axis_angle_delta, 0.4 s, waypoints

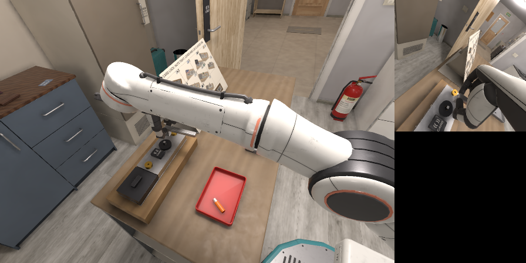R 801 -79 138, 1 0 -100, 19 -98 0, 2, tips 24 50 155, 25 83 157, 9 63 90, -14 60 80, -31 59 73. Base. Camera 444 241 581, 41 -58 -70, -85 -53 -7

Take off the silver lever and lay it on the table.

position: -1.6 -7.8 -1.6; rotation: 0.10 -0.24 0.97 14.6; gripper: 0.0; thumb: 0.4 2.7 -1.6; index: 0.6 -2.7 -1.9; middle: 0.0 0.1 -0.1; ring: -0.1 0.1 0.0; little: 0.0 0.0 -0.1
base: 0.0 0.0 0.0
